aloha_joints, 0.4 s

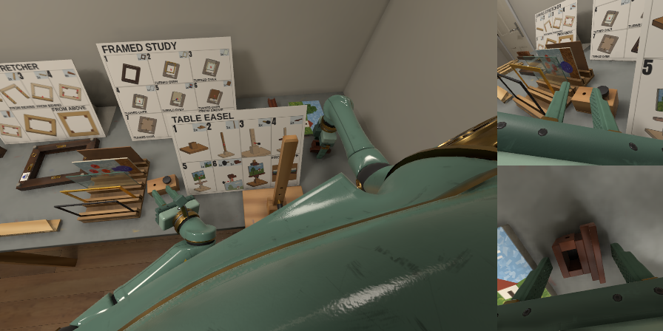R joints 10 26 19 69 55 -105 132, 352 -520 826, -1 1 -100, -83 56 1, 87. L joints 21 14 -80 85 -26 -104 -73, 421 82 921, 95 26 -18, 14 -86 -49, 31. Torso joints 468. Base. Head -30 60. Camera 87 -34 1489, 43 -25 -87, -50 -87 0
[0.361, 0.241, -1.392, 1.482, -0.456, -1.823, -1.274, 0.29, 0.183, 0.460, 0.328, 1.200, 0.960, -1.836, 2.303, 0.79, 0.468, 0.000, 0.000, 0.000, -0.524, 1.048]

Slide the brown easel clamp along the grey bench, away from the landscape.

[0.361, 0.241, -1.392, 1.482, -0.456, -1.823, -1.274, 0.29, 0.187, 0.457, 0.316, 1.169, 0.938, -1.788, 2.279, 0.79, 0.468, 0.000, 0.000, 0.000, -0.523, 1.048]
